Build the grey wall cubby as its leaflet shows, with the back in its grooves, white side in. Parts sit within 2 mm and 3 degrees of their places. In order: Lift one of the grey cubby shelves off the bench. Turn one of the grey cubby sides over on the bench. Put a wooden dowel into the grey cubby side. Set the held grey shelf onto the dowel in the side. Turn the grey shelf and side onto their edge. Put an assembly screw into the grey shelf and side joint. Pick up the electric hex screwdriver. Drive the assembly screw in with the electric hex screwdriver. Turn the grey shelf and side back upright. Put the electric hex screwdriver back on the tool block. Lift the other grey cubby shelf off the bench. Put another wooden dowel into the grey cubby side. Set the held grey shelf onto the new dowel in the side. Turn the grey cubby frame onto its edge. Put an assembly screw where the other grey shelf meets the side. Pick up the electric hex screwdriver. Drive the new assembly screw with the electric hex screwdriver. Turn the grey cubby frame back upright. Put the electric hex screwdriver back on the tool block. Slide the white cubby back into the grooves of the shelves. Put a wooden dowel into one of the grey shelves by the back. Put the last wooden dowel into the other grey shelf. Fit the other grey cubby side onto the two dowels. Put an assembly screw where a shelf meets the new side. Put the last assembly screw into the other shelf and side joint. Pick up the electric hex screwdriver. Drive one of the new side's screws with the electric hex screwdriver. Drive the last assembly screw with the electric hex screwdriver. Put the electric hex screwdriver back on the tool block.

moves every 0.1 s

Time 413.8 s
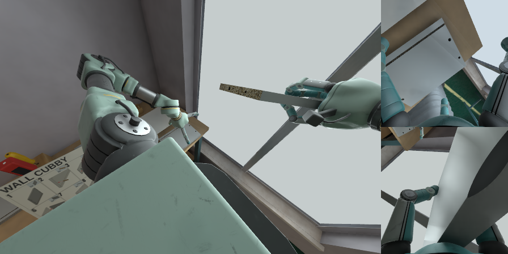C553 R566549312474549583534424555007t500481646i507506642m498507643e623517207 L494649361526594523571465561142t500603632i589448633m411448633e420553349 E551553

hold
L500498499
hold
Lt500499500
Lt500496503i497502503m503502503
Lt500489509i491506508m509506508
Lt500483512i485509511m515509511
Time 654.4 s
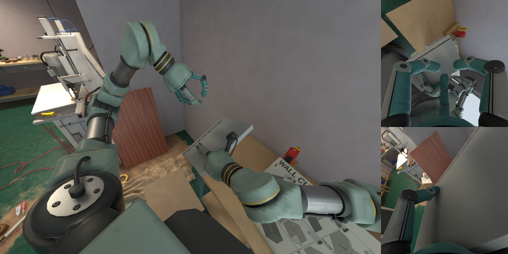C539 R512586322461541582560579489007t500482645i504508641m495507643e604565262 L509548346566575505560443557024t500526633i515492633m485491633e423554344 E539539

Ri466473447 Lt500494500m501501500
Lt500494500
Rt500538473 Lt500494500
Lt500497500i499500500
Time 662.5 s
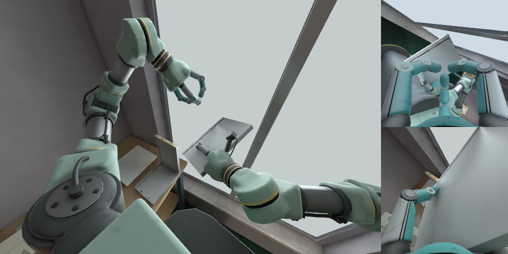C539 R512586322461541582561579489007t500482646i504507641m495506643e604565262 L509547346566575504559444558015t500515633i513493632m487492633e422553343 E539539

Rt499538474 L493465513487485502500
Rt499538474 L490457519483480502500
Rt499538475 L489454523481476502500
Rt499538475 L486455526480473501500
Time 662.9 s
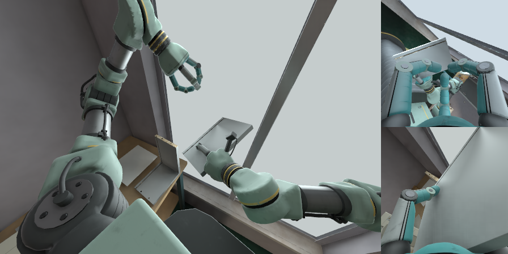C539 R512586322461541582561579489007t500482646i504507641m495506643e604565262 L506536352564577504549456575015t500516633i513493632m487492633e425544344 E539539

Rt499538475 L484459528480471500500
Rt499538474 L481465531480469500500
Rt500541469i467476457 L478471532480468499500
L474480533480467499500
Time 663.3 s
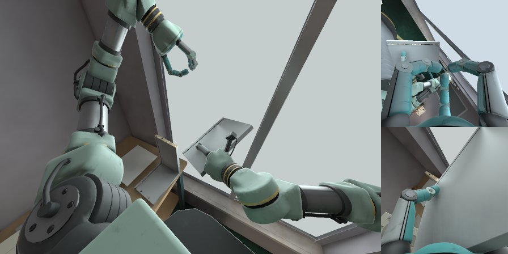C539 R512586322461541582561579489007t500481646i504507641m495506643e604565262 L502526360562578506526472592015t500516633i513493632m487492633e425535343 E539539

Rt499539472i467475453 L470489533481466498500
Rt499538473m538475451 L465500532482466498500
Rt499538473 L461509530483467497500
Rt499538473 L456519528484468497500
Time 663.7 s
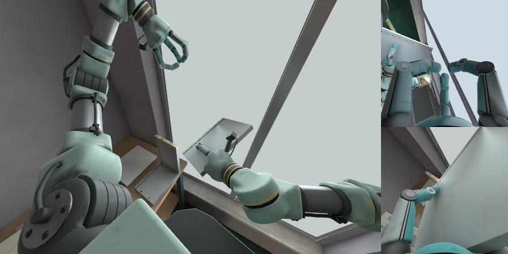C539 R512586322461541582561579489007t500482646i504508641m495507643e604565262 L491524372560579512488494599015t500516633i513493632m487492633e421533341 E539539

L453526525485469497500
Rt499538473 L450533521486470498500
Rt499538473 L449538517486472498500
Rt499538473i466474452 L449541513487474499500
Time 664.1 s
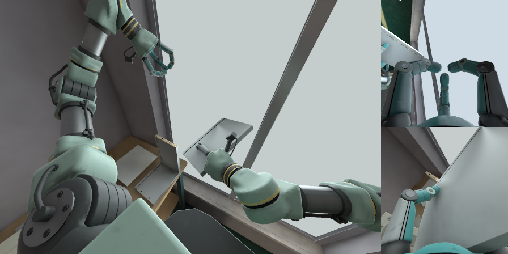C539 R512586322461541582561579489007t500482646i504508641m495507643e604565262 L477533380558580518457510590015t500516633i513493632m487492633e411539336 E539539

Rt499538473 L450542510488476499500
Rt499538473 L452541506490479499500
Rt499538473 L454540504491481499500
Rt499538473 L454541502491482500500
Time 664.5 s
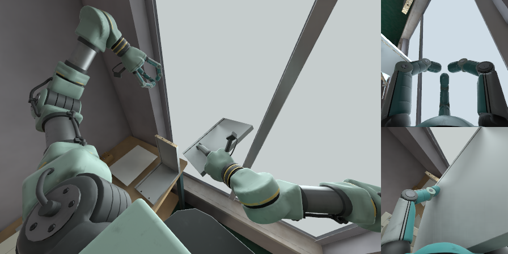C539 R512586322461541582561579489007t500482646i503508641m495507643e604565262 L462546383554581522438521575015t500516633i513493632m487492633e400545327 E539539

Rt499538473 L453543500491482500500
Rt499538473 L449546499490481501500
Rt499538473 L446549497490480501500
Rt499538473 L444552496489479501500
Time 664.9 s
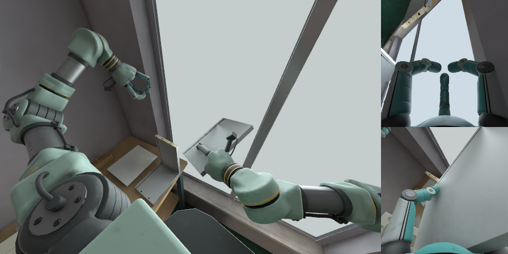C539 R512586322461541582561579489007t500482646i503508641m495507643e604565262 L448560384549584524425528560015t500516633i513493632m487492633e390548317 E539539

Rt499538473 L443553494490479501500
Rt499538473i466474451 L443554493490479502500e478506467
Rt499538473 L443554491490480502500e481507469
Rt499538473 L443555490490480503500e484507472
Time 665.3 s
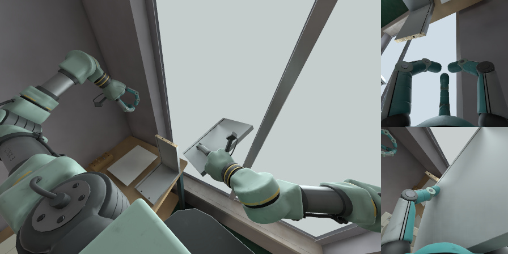C539 R512586322461541582561579489007t500482646i503508641m495507643e604565262 L430577383543587524413532539015t500516633i513493632m487492633e382550306 E539539

Rt499538473 L443555489490480503500e486506475
Rt499538473 L443555488490479504500
Rt499538473 L444554487490479504500
Rt499538473 L445554486490479504500
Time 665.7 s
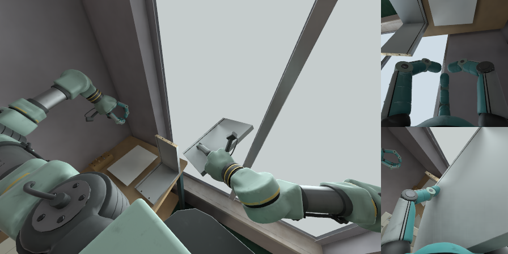C539 R512586322461541582561579489007t500482646i503508641m495507643e604564262 L413594380535591523407532516015t500516633i513493632m487492633e378551298 E539539

Rt499538473 L445554486490478505500
Rt499538473e499499501 L446554485490478505500e497504492
Rt499538473 L447553485490478506500e499505496
L447553484490477506500e500506500
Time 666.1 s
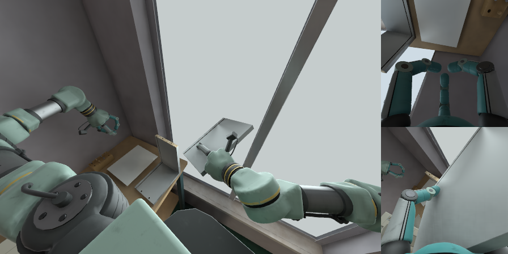C539 R512586322461541582561579489007t500482646i503508641m495507643e604565262 L396611376526595520404528491015t500516633i513493632m487492633e377552294 E539539

L448553484490477506500e502504505
L450553483490476506500e503504509
Ri466474450 L451552484490476507500e505506513
L453551483489476508500
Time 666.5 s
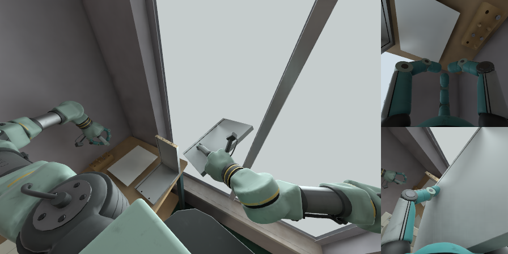C539 R512586322461541582561579489007t500482646i503508641m495507643e605565262 L381628372516598514408520465015t500516633i513493632m487492633e377554295 E539539

L454550484489475508500
L458548485489475508500
L461546485490475508500
Rt499538474 L467538487492479507500
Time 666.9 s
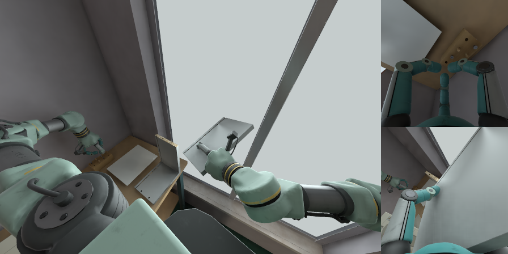C539 R512585322461541582561579489007t500482646i503508641m495507643e605564262 L367643367506600505419508441015t500516633i513493632m487492633e380555302 E539539

L474528490494484506500
L484516493496490504500
L492507496
L497501497
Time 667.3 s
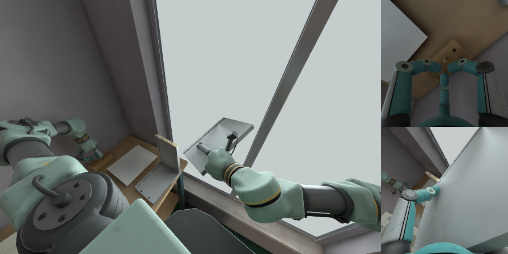C539 R512585322461541582561579489007t500482646i503508641m495507643e605564262 L361651365501600500428501430015t500516633i513493632m487492633e384557308 E539539

hold
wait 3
Ri466474449
L502497498
hold
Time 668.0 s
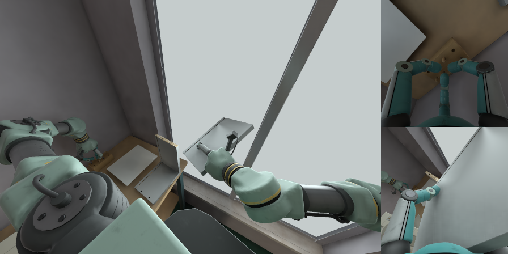C539 R512585322461541582561579489007t500482646i503508641m495507643e605564262 L360651365500600500429500430015t500516633i513493632m487492633e384557308 E539539

hold
hold
L501503497
L502508497
L502514497501500500500
